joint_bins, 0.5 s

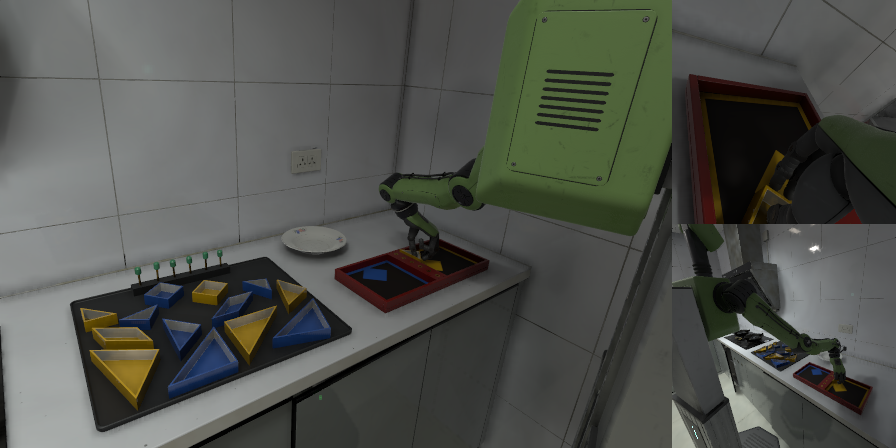R joints 29 30 44 -101 129, 410 -512 37, 3 3 -100, -87 -49 -4, 12, tips 15 33 124, 24 60 125, 6 60 125, -10 40 66. Torso joints 820. Base. Camera -9 553 550, 52 -77 -36, -81 -58 6

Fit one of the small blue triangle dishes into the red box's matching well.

113 134 178 104 106 32 128 128 128 128 128 128 128 128 128 128 128 128 128 128 128 128
